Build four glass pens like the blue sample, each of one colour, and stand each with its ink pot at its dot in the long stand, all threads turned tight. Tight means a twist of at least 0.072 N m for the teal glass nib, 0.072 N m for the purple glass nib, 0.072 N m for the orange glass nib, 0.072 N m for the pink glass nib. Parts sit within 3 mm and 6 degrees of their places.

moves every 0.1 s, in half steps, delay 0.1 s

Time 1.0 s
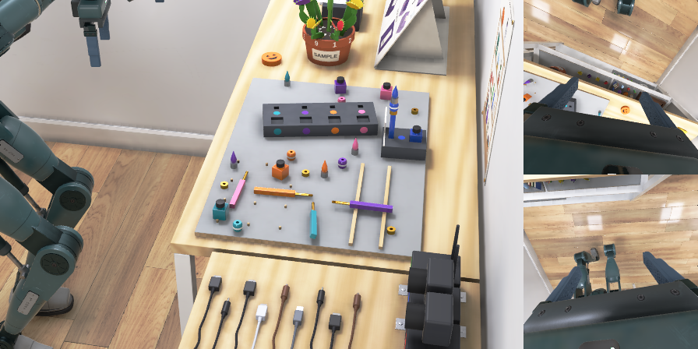C536 R415719662500600500499500400110e378674598 L441717739501600500501500600110e399674801

hold
B503499497
B509495490
B518490480
B527485469
B536480460
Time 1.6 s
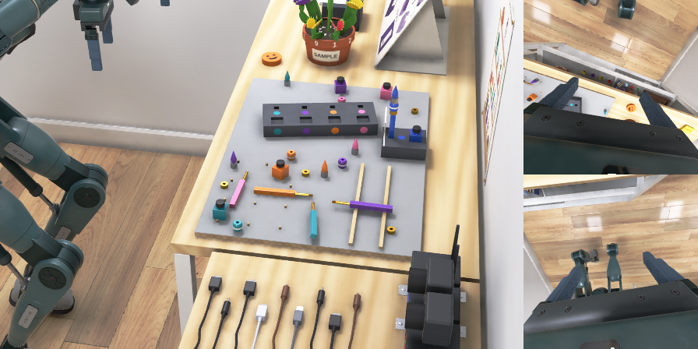C536 R418719656500600500495500400110e378674595 L447717731501600499505500600110e405674797

B543475452
B549471445
B553469440
B556467437
B557466434
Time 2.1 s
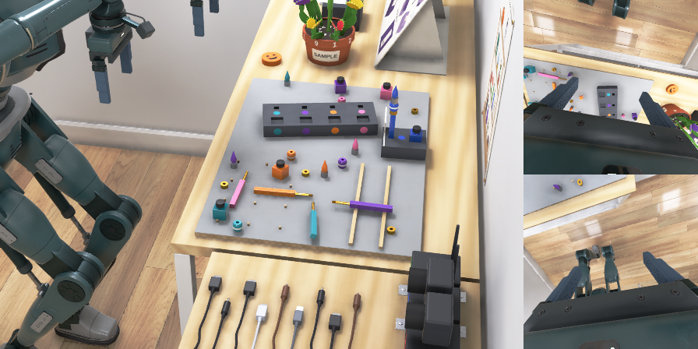C536 R429719622500600500475500403110e379674571 L473717690501600500524500597110e442674765

B558465433
B558465434
B555468438
B550470442
B545473448
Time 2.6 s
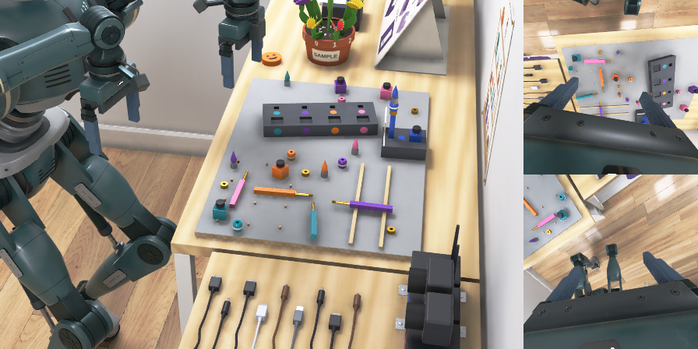C536 R434719578500600500453500412110e372674541 L493717634500600500547500588110e482674713

B539477455
B533481462
B525486472
B516492483
B507497493
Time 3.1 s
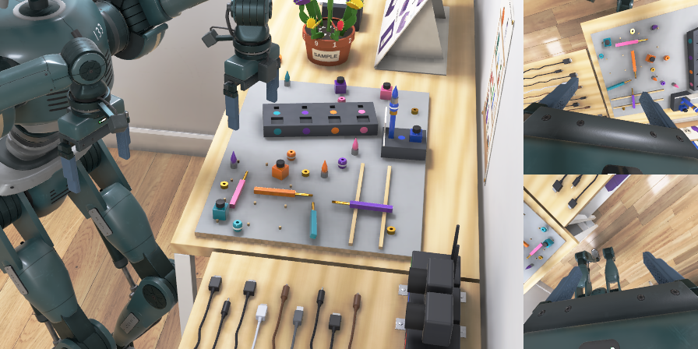C536 R431719552500600501440500420110e364674523 L497717599500600500559500580110e499674676

hold
hold
hold
hold
L500478500
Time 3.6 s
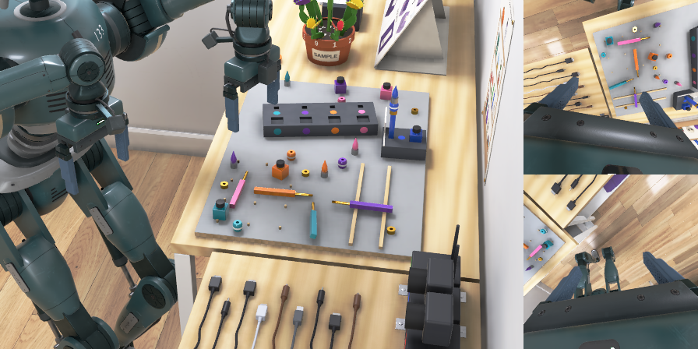C536 R431719552500600500440500420110e364674522 L498717598500600499560500580110e501674673

L501458501500498500500
L507462513500490500500
L515482525501478501500
L524500539503468503500
L528514546503464503460
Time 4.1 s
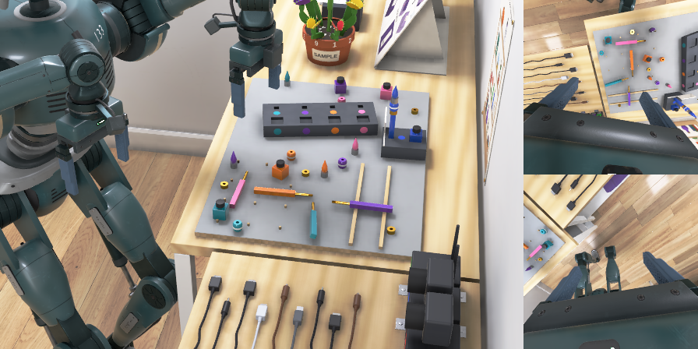C536 R431719552500600500440500420110e364674522 L500710602500600500551500586110e500672675

L531520549500462503460
L531524549500462503460
L529524547502462504460e504510548
L529524547502462504460
L529522547500462503460
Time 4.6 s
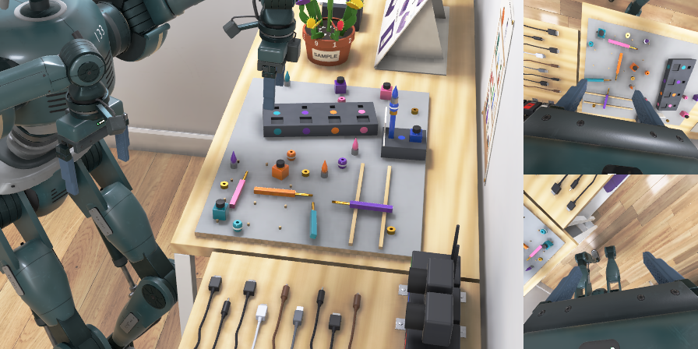C536 R431719552500600500440500420110e364674522 L508716615496600500517501599077e502675687

L529524547501462501500
L528522546502462504500
L529524547502462504500
L531524546500462503500
L531522546500462503500
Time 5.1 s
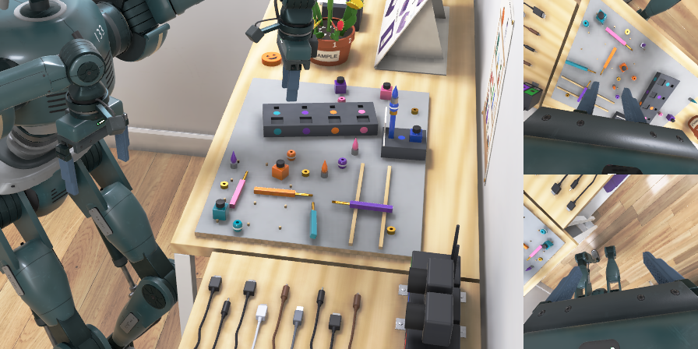C536 R431719551500600500440500420110e364674522 L516722628493600499481500598041e502680699

L529522547500462503500e492512543
L529524547499460501500
L531522546499462501500
L531522546500462503500
L531524546499462504500
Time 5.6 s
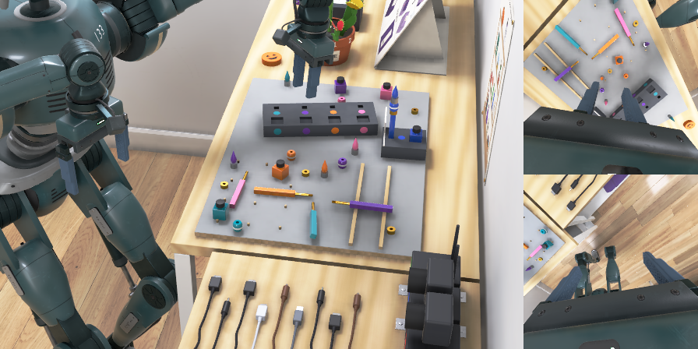C536 R431719552500600500440500420110e364674522 L524728640492600495447500585041e501685711

L529524545497462503500
L531524546499462501500
L531522546499462501500
L531522546499462501500
L531522546497462500500
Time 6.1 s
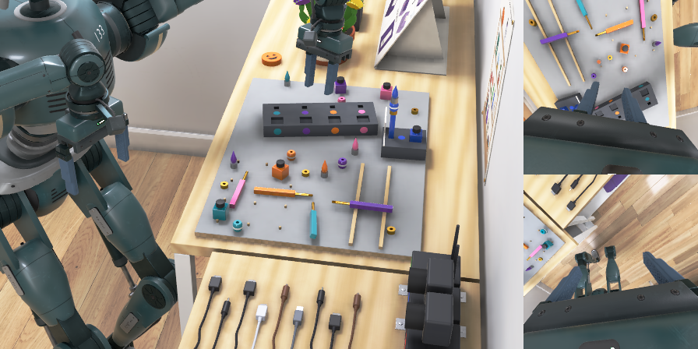C536 R431719551500600500440500420110e364674522 L532735653492599490421500561041e498691721

L531522546497462500500
L531524546499462501500
L531524546499462501500
L532524547497462500500
L532522547497462500500
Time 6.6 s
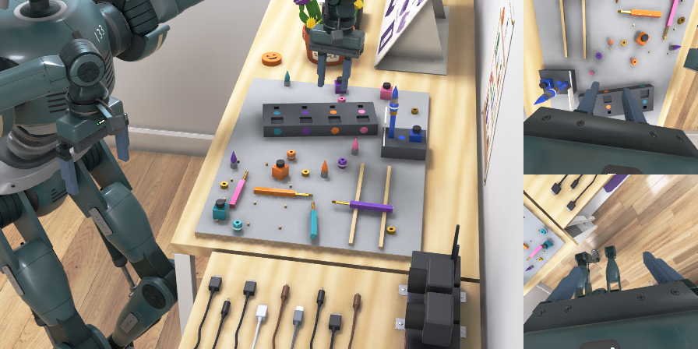C536 R431719551500600500440500420110e364674522 L541741665496599485404500529041e494696729

L532522545497462500500
L532522545497462500500
L531524546497462500500
L532522547496462499500
L534522546496462499500
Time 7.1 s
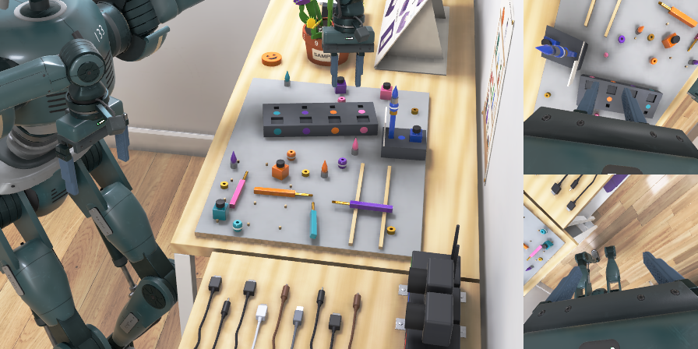C536 R431719552500600500440500420110e364674522 L550747678501598481400500493041e490700734

L534522546497462500500
L532524547499462499500
L532522547497462497500
L532522547497462497500
L532522547499462499500
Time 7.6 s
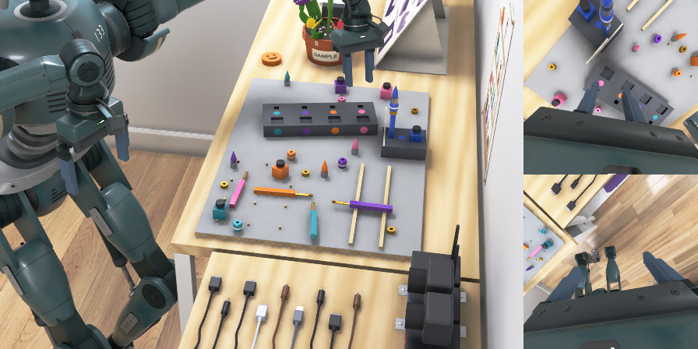C536 R431719552500600500440500420110e364674522 L558753691509598480409500458041e487703738

L532524547499462499500
L534524549497462497500
L532522547497462497500
L534522549500460497500
L532522547500462497500e503496494
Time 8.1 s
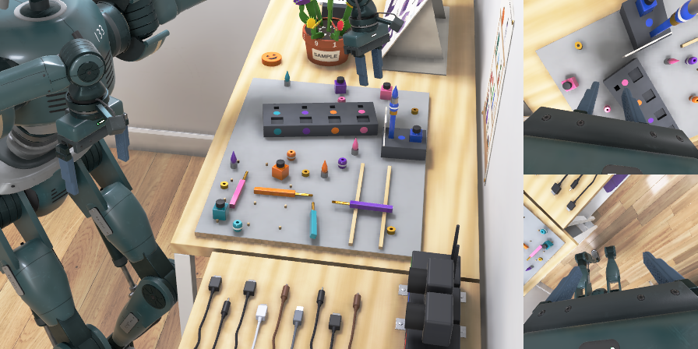C536 R431719552500600500440500420110e364674522 L567760704517597482430499429041e486705739

L534524549498462496500e503496494
L534522549498462496500e504498493
L532524550498462496500e508498488
L532524547498462496500e511498488
L528522540500466497500
